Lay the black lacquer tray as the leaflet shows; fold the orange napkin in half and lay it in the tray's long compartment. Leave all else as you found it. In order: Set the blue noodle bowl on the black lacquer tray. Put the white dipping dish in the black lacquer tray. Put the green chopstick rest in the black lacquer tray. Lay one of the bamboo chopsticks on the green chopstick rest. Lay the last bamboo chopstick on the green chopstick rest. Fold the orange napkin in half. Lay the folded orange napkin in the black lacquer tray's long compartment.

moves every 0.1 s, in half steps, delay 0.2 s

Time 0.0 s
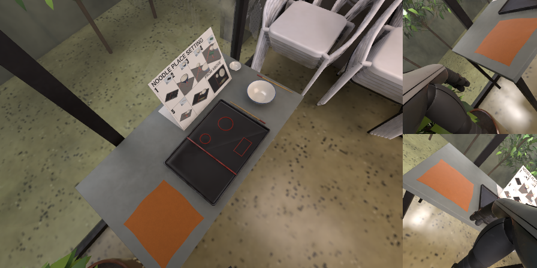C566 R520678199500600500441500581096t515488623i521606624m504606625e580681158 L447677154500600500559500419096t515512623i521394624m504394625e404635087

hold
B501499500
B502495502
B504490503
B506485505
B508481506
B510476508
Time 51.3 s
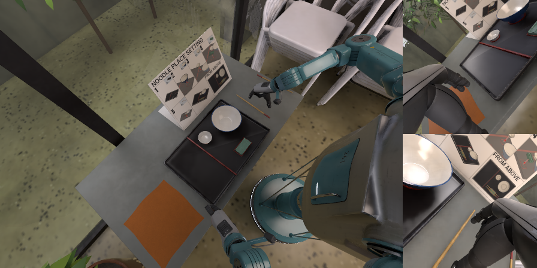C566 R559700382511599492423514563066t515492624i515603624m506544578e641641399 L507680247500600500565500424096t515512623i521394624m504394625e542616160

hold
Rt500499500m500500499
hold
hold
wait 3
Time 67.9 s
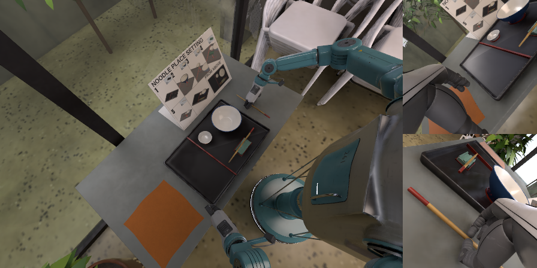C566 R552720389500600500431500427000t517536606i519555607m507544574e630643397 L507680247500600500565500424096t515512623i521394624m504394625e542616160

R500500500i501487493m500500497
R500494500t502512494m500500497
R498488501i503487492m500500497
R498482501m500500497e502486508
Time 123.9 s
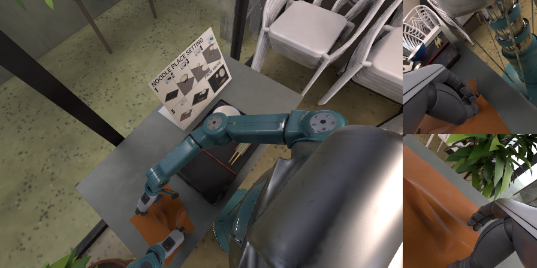C566 R434715263499600499427499432072t515502624i521589625m504590625e506647321 L464714230500600500434500425000t514455622i521442625m504444624e458636151

Rt502538495i499479498m500486499
Rt502537492i499482496m500487498
Rt502524494i500488498m500488499
Rt501507498m500490499
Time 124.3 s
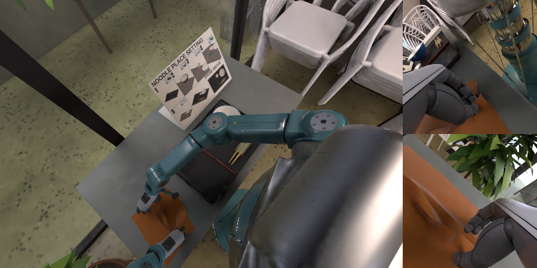C566 R434715263500600500427500432031t516527623i520568624m504579624e506647321 L464714230500600500434500425000t514455622i521442625m504444624e458636151

Rt499494503i501503502m500495501
Rt498485504i501509502m500499501
Rt498475505i501517503m500507502
Rt499486503i500510502m500501502
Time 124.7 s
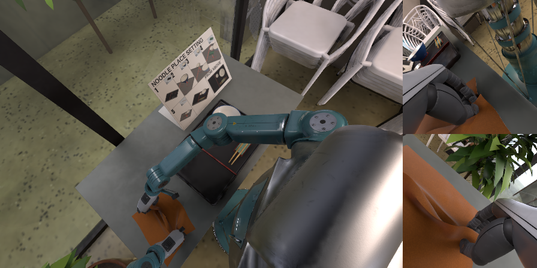C566 R433716262499600499427498432012t517539620i521562623m504571624e507648321 L464714230500600500434500425000t514455622i521442625m504444624e458636151

Rt500485502i500512501m500505501
Rt500489502i500506501m500502501
Rt500488502i500505501
Rt500488502
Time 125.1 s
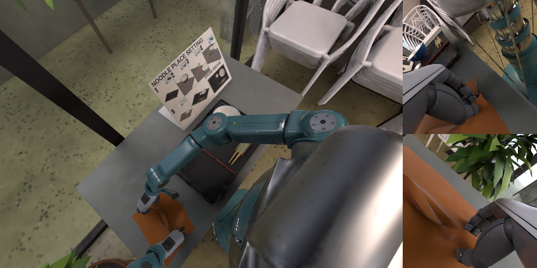C566 R433715262499600499427498432034t515525623i521575625m504574625e507648321 L464714230500600500434500425000t514455622i521442625m504444624e458636151

Ri500501500
Rt500489501i500499500
Rt500489500i500498499
Rt500488500i500497499
Rt500489501m500500501
Rt500496501m500499500
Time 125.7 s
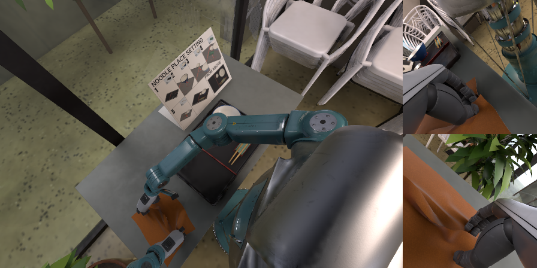C566 R433715262499600499427499432040t515521624i521577626m504575626e506647320 L464714230500600500434500425000t514455622i521442625m504444624e458636151

Rt500507500i500496500m500497499
Rt501515498i500492499m500495498
Rt501518496i500490498m500494498
Rt501513497i500494499m500496499
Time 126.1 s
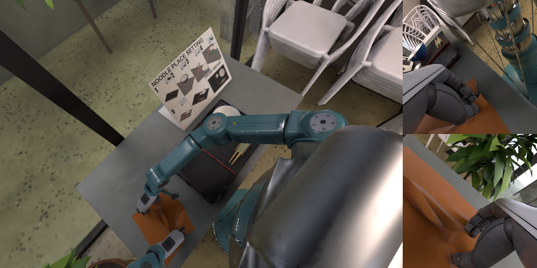C566 R433715262499600499427499432039t515519624i521573625m504574625e506647320 L464714230500600500434500425000t514455622i521442625m504444624e458636151

Rt500508499i500499500m500498500
Rt500500501i500502501m500499501
Rt500499501i500503501m500500501
Rt500499501
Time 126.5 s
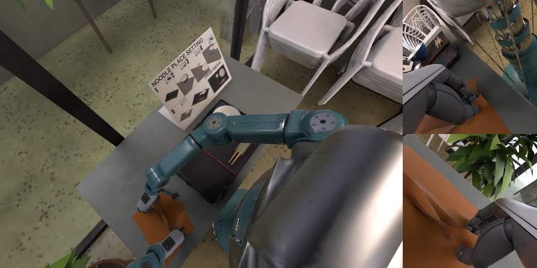C566 R434715263499600500427499432024t516528623i521566624m504569624e507648321 L464714230500600500434500425000t514455622i521442625m504444624e458636151

Rm500500501
Rt500499501
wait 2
R502508504t500498500
R504508504
R504506504t500497501i500501501m500501500
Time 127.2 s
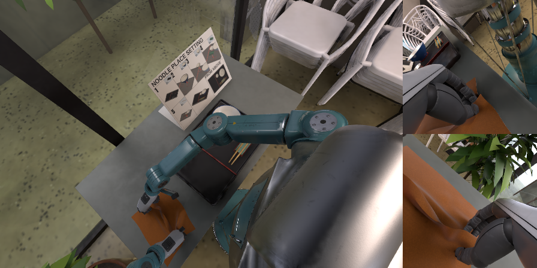C566 R434715263499600499427499432025t515528624i521568625m504568625e506647321 L464714230500600500434500425000t514455622i521442625m504444624e458636151

R505506506t500499501i500499501m500499500
R505506506t500502500i500499500
R507506505t500510498i500492498m500494499
R507506505t502521493i499483495m500491497
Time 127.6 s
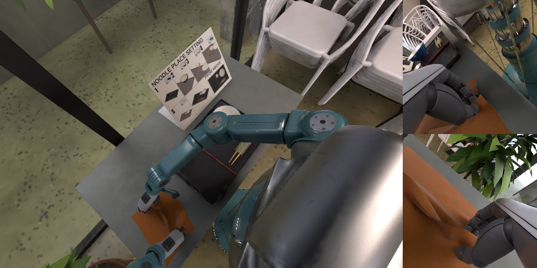C566 R434715263499600499427498432025t516529624i521570626m504569625e507648322 L464714230500600500434500425000t514455622i521442625m504444624e458636151

R505504506t503525490i499481494m500489496
Rt502517493i500488496
Rt500506498i500495499m500497500
R503492501t500501500i500498500m500500501
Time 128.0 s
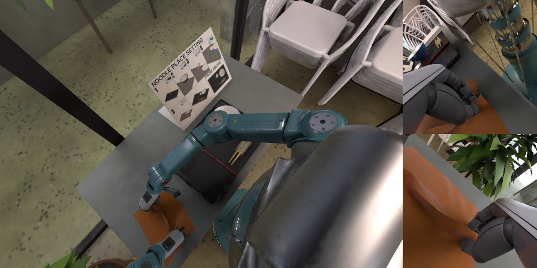C566 R435716264499600499427499432000t517544620i520558622m504559622e507648323 L464714230500600500434500425000t514455622i521442625m504444624e458636151

R504486503t499499501i500499500m500500501
R504480503t499496502i500500501m500501501
R501480502t499491503i500503502m500503502
R501488502t499489503i500505502m500504502
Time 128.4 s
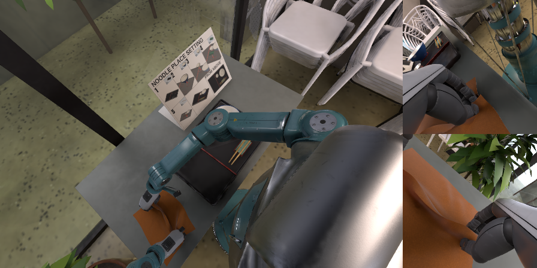C566 R436714265499600499427499432001t516543621i521558623m504559623e508647324 L464714230500600500434500425000t514455622i521442625m504444624e458636151

R501496502t499490502
hold
Ri500501500
Rt500497501i500503500m500502500
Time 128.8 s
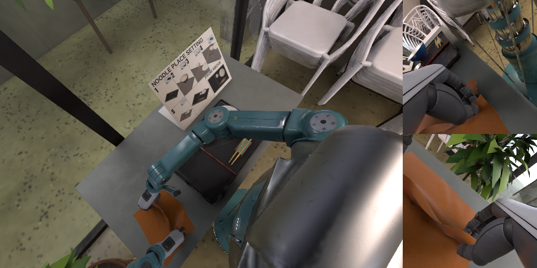C566 R436711265499600499427499432016t515532624i521562625m504563625e508646326 L464714230500600500434500425000t514455622i521442625m504444624e458636151

R498500496m500503500
R496500496t500498500i500503500
R496502496t501497500i500504500m500504500
R496502496t501498500i500502500m500502500
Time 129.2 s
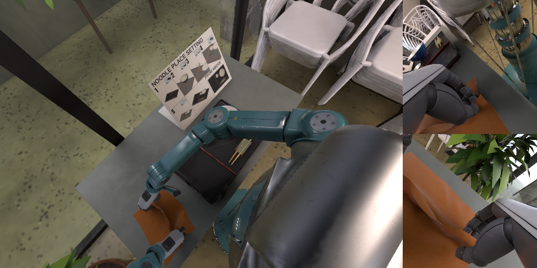C566 R436711264499600499427499432022t515528625i521565625m504565625e508646326 L464714230500600500434500425000t514455622i521442625m504444624e458636151

R496500496t500495500i500505500m500505500
R496498496t500498500i500502500m500502500
R496500496t500494500i500506500m500506500
R494500496t500498500i500501500m500501500
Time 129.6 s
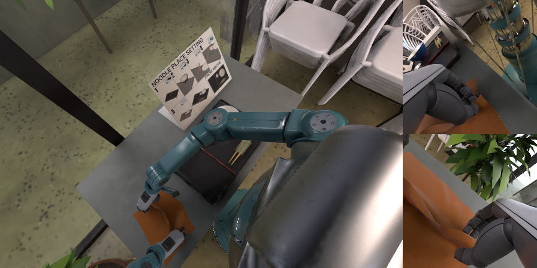C566 R435712264499600499427499432029t515525625i521569625m504569625e507646324 L464714230500600500434500425000t514455622i521442625m504444624e458636151

R496500496t500493500i500506500m500506500
R496500496t500498500i500501500m500501500
R496500496t500493500i500507500m500507500
R496500496t500498500i500501500m500501500
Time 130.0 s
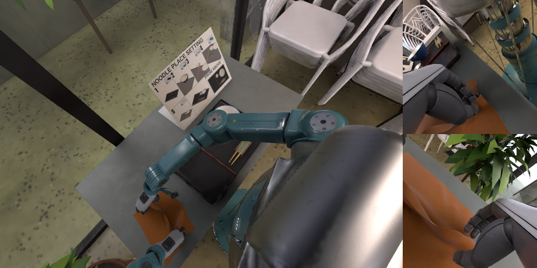C566 R434711263499600499427499432039t515520625i521574625m504574626e506646323 L464714230500600500434500425000t514455622i521442625m504444624e458636151

R496500496t500494500i500506500m500506500
R496502496t500495500i500505500m500505500
R496514497t500495500
R497524499
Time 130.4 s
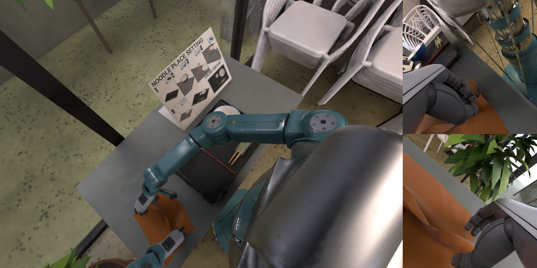C566 R433711262499600499427499432048t515515625i521579625m504579626e506646321 L464714230500600500434500425000t514455622i521442625m504444624e458636151

R500522500
R500516500t500502500
R503510501t501506500i500497500m500498500
R504510504t501514498i500493499m500496499
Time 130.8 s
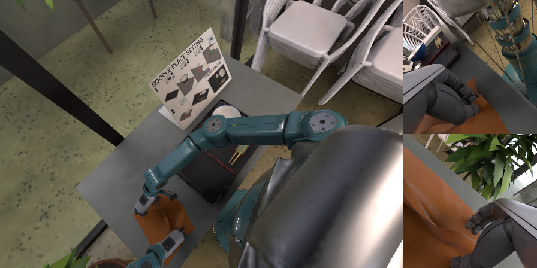C566 R432715261499600499427499432055t515511624i521582625m504582626e506648319 L464714230500600500434500425000t514455622i521442625m504444624e458636151

R505510506t502524496i500486498m501492498
Rt503536491i499480496m501488497
R504508503t503535491i499482496m500488498
R503506501t502524493i500487497m500490499
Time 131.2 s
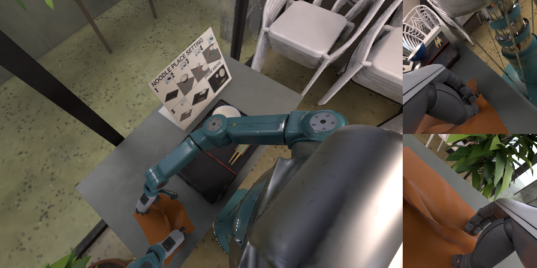C566 R433715262500600500427500432039t515520623i521571624m504576624e506648319 L464714230500600500434500425000t514455622i521442625m504444624e458636151

R506504504t500505500i500495500m500492500
R505504506t500498502i500498500
R505504506t499493503i500501501m500498501
R505504506t499486505i500505502m500501502
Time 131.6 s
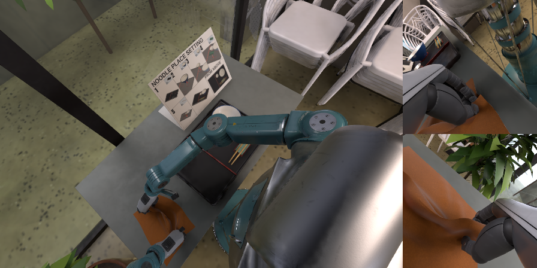C566 R433716262499600499427498432002t517546618i521560623m504566623e507648320 L464714230500600500434500425000t514455622i521442625m504444624e458636151

R506504508t498482505i501509503m500502502
R506504508t499488503i501505502m500499501
R506506508t499493502m500498501
R506506508t500498501i500498500
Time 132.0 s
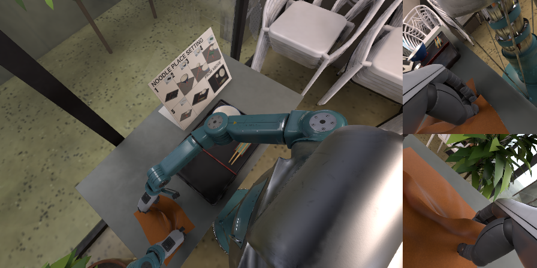C566 R434715263498600499427498432019t516532623i521565625m504569625e507648321 L464714230500600500434500425000t514455622i521442625m504444624e458636151

R506506508t500504499m500498499
R506508508t501515496i499491498m500494498
R505508506t502524492i499486495m500490497
R504504504t502522492i499486495m500491497
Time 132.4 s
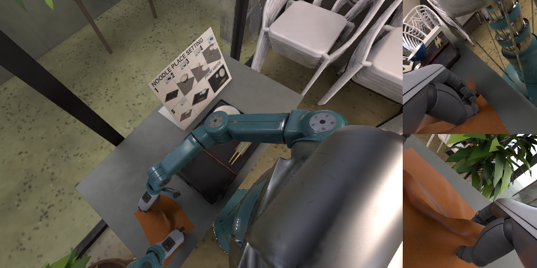C566 R435715264498600499427498432020t515531623i521564625m504569625e508648323 L464714230500600500434500425000t514455622i521442625m504444624e458636151

R504494504t502512495i500492497m500493498
R503484505t501506498i500494498
R501478502t501502500i500497500m500499501e496482511
R500478500t500499501i500498500m500500501
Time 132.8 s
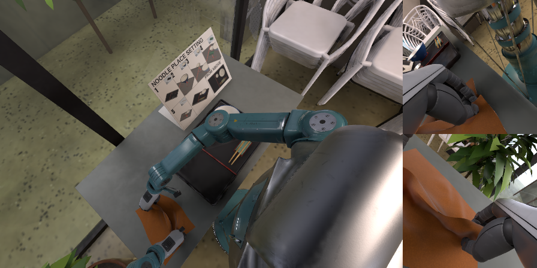C566 R436715265499600499427499432000t516545620i521558623m504561623e508648324 L464714230500600500434500425000t514455622i521442625m504444624e458636151

R500486500t500497502i500499500m500501501
Rt500496502
Rt500496502i500501501
Rt500496501i500502501
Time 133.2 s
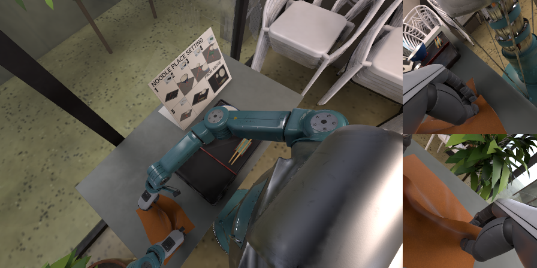C566 R436711265499600499427499432001t516543622i521557624m504561624e507646326 L464714230500600500434500425000t514455622i521442625m504444624e458636151

hold
Rt499490502i500505501m500502501
hold
Rt500493501
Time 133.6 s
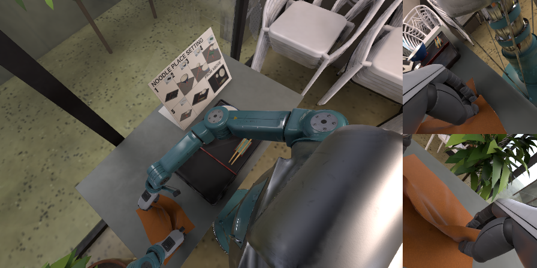C566 R436711265499600499427499432007t516538623i521559625m504562624e507646326 L464714230500600500434500425000t514455622i521442625m504444624e458636151

hold
hold
hold
R500504500t500502500i500499500
R500510500t500508498i500495498m500498499
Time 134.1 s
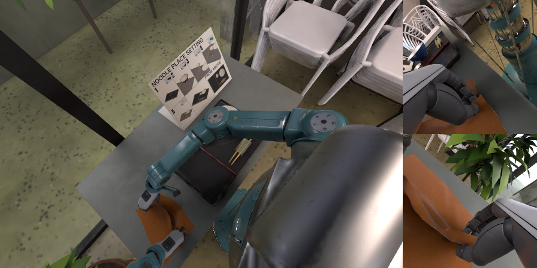C566 R436711265499600499427499432018t515530624i521563625m504564625e507646326 L464714230500600500434500425000t514455622i521442625m504444624e458636151

Rt500505500i500495500m500495500
Rt500504500i500496500
R500500500i500498501m500496501
Rt500503500i500495500m500495500
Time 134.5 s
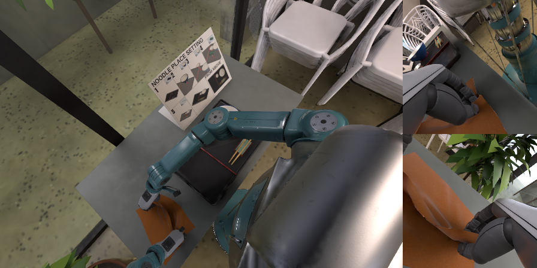C566 R436712265499600499427499432009t515535624i521559625m504561625e508646325 L464714230500600500434500425000t514455622i521442625m504444624e458636151

Rt500503500m500495500
Rt500504500i500494500m500494500
Rt500504500i500495500m500495500
Rt500504500i500494499m500494499
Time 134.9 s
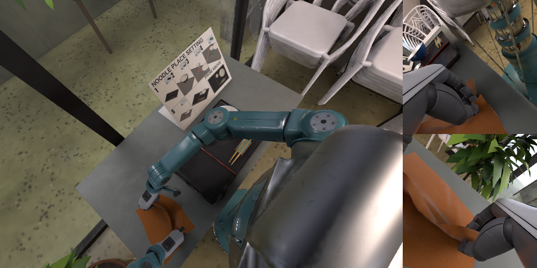C566 R436712265499600499427499432001t516538624i521555625m504555626e508646325 L464714230500600500434500425000t514455622i521442625m504444624e458636151

Rt500505500i500493498m500494499
Rt500505499i500496499m500498499
Rt501513496i499492497m501496498
Rt502521492i498487495m501493496
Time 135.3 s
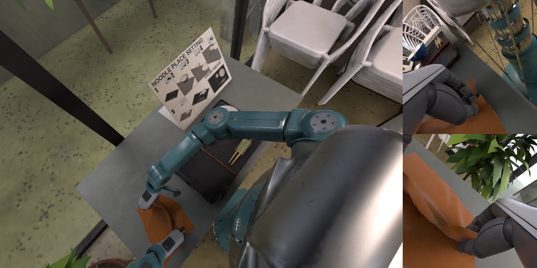C566 R436712265499600499427499432000t515537626i522551626m504551626e508646325 L464714230500600500434500425000t514455622i521442625m504444624e458636151

Rt502524490i498484493m501491495
hold
Rm500492496
hold
hold
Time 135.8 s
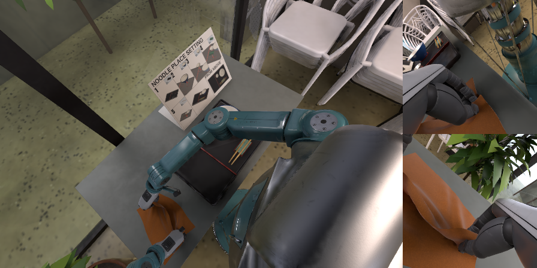C566 R436712265499600499427499432000t513538625i517551626m505550625e508646325 L464714230500600500434500425000t514455622i521442625m504444624e458636151

hold
R500490500500502500500 L500488500500506500500
R498480501500504500500 L502476499500512500500
R499474503502506499500 L502468499500514500500
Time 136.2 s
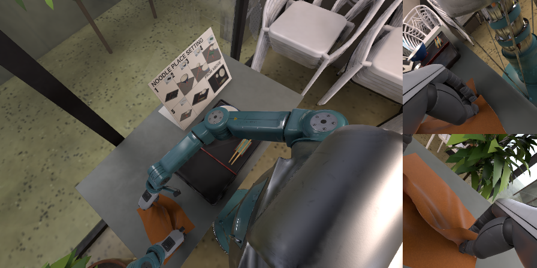C566 R436712265499600499427499432000t513538625i517551626m503549625e508646325 L464714230500600500434500425000t514455622i521442625m504444624e458636151

R499472503501506497500 L501468497500514500500
R496472502500506500500 L501470497500514500500
R498478501500504500500 L501472497499512498500
R500488500 L500484500497508499500
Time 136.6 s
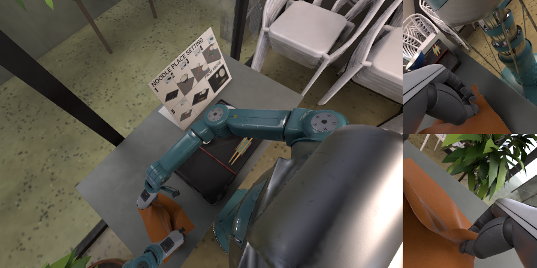C566 R435707265500600500424500435000t513538625i517551626m503549625e507644327 L465708230500600501427500432000t514455622i521442625m504444624e457634151

L500496500
L500500500
hold
hold
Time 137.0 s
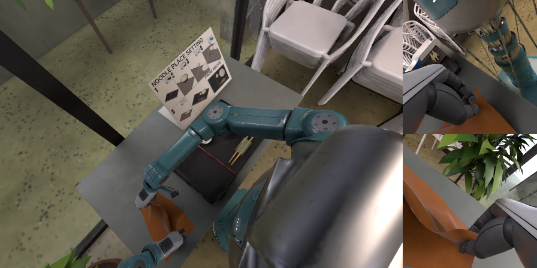C566 R435704265500600500423500436000t513538625i517551626m503549625e507643328 L465704229500600500423500437000t514455622i521442625m504444624e457633151

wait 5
R502484499 L498486501
R501468497 L499468503
R502452499 L499452503
R502440499 L500440500
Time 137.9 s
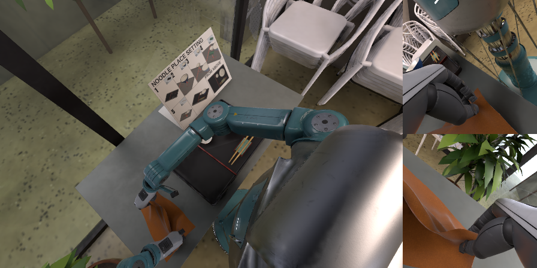C566 R435702265500600500423500436000t513538625i517551626m503549625e507642328 L464702230500600500423500437000t514455622i521442625m504444624e457633151

R500432500 L500434500
R501436502e493462512 L502436504
R508442516499498498500e501464524 L512442519500496500500
R516452532499494498500 L523452538500494500500
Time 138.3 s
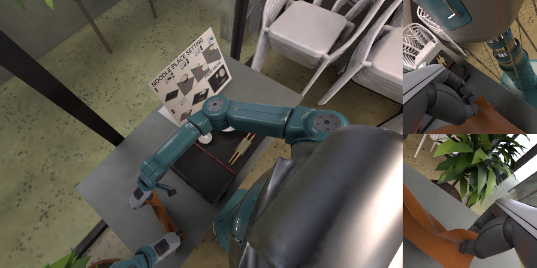C566 R436689265500600500423500436000t513538625i517551626m503549625e506637331 L464689230500600500423500437000t514455622i521442625m504444624e457629149

R525470550500490500500 L537472562500490500500e473500540
R532488565500488500500 L548488579502488499500e466508557
R535494570500486500500 L553494583502486499500
R536494569502486499500 L553492583500486500500
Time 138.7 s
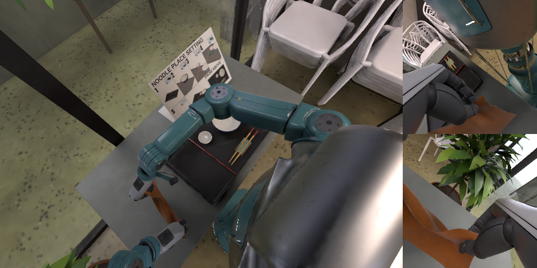C566 R440681273500600500426500432000t513538625i517551626m503549625e508631338 L470681240500600500427499432000t514455622i521442625m504444624e453627154

R536494569501486497500 L553492583500486500500
R536496569499486498500 L552494586502486499500
R536498567500486500500 L550498582502486499500
R535500561500488500500e541494538 L546498575502488499500
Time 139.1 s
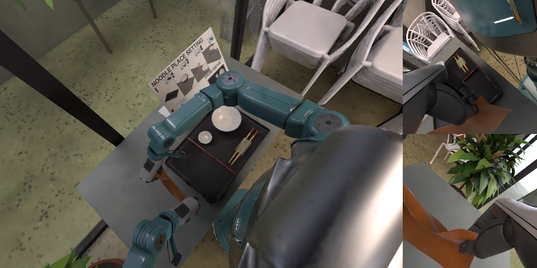C566 R447679288500600500434500425000t513538625i517551626m503549625e517631351 L482679258500600499434499425000t514455622i521442625m504444624e446630171

R527498545499490498500 L536498558502490499500
R516498532499494498500 L524500539500492500500e499502547
R508500516502496499500 L512502519e498498523
L503500505
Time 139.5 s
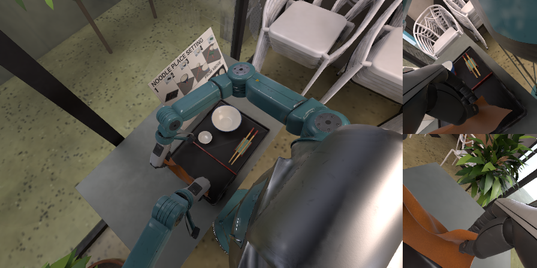C566 R454679300500600500440500420000t513538625i517551626m503549625e526630359 L490679273500600500440500420000t514455622i521442625m504444624e443633189

hold
hold
hold
hold
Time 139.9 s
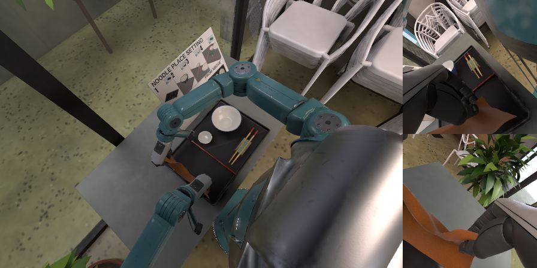C566 R454679301500600500441500419000t513538625i517551626m503549625e527630360 L491679274500600500441500419000t514455622i521442625m504444624e443633192

hold
hold
hold
hold
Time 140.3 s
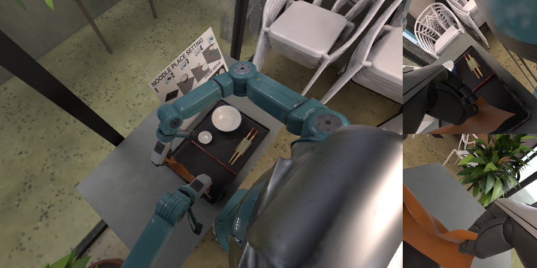C566 R454679301500600500441500419000t513538625i517551626m503549625e527630360 L491679274500600500441500419000t514455622i521442625m504444624e443633192

hold
hold
hold
hold
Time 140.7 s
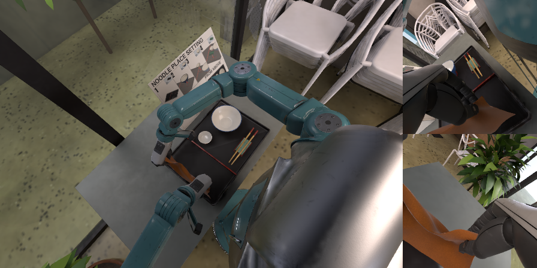C566 R454679301500600500441500419000t513538625i517551626m503549625e527630360 L491679274500600500441500419000t514455622i521442625m504444624e443633192

hold
hold
hold
hold
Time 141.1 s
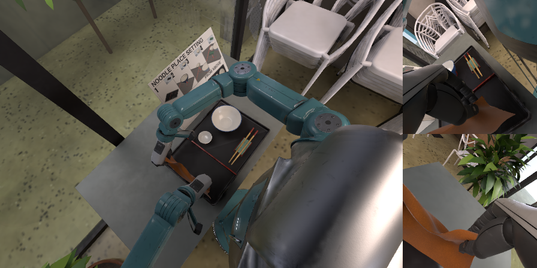C566 R454679301500600500441500419000t513538625i517551626m503549625e527630360 L491679274500600500441500419000t514455622i521442625m504444624e443633192

hold
hold
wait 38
R510500511 L510500511
R522500527500502500500 L521500525500502500500
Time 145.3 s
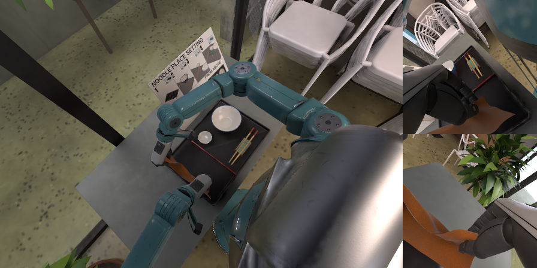C566 R454679301500600500441500419000t513538625i517551626m503549625e527630360 L491679274500600500441500419000t514455622i521442625m504444624e443633192

R538502546 L537500542
R550502560498504501500 L546500557500502500500
R560504571 L555502566502504499500
R564508575499504498500 L560504571
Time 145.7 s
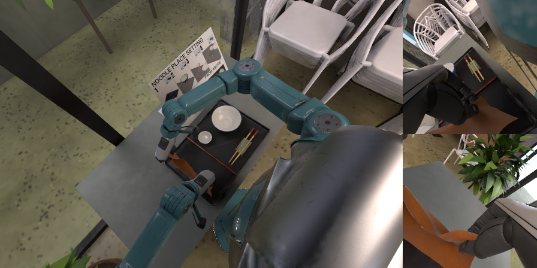C566 R459679307500600501440500420000t513538625i517551626m503549625e533630364 L495679279500600500440500420000t514455622i521442625m504444624e444634199

R561510573e577490529 L559504569500504500500
R554512565502502499500e569488522 L552504564
R542516553500502500500 L540506549503502501500
R533522539499502498500 L530510534503502501500
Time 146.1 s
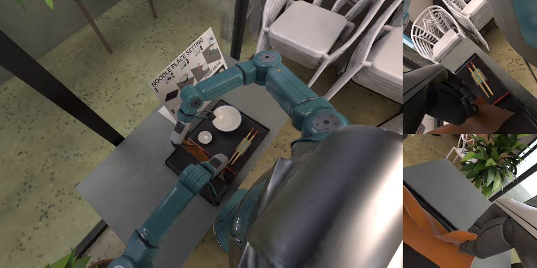C566 R472681322500600500438500421000t513538625i517551626m503549625e550629371 L507680294500600499438500421000t514455622i521442625m504444624e449636219

R521528525 L518512522
R509530513 L509514513
R496534496 L496524496
R484538481 L484534481
